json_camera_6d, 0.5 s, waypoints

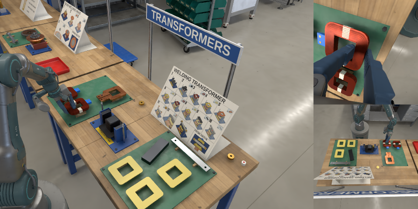R -486 32 1337, 15 67 73, -77 54 -34, 29. Base. Camera 929, 4 -77 -63
{"arm": {"position": [-0.486, 0.032, 1.337], "rotation": [0.625, 0.509, -0.593, -0.766, 0.545, -0.340], "gripper": 0.029}, "base": [0.000, 0.000, 0.000]}

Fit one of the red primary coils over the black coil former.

{"arm": {"position": [-0.479, 0.007, 1.311], "rotation": [0.626, 0.510, -0.591, -0.761, 0.564, -0.319], "gripper": 0.000}, "base": [0.000, 0.000, 0.000]}
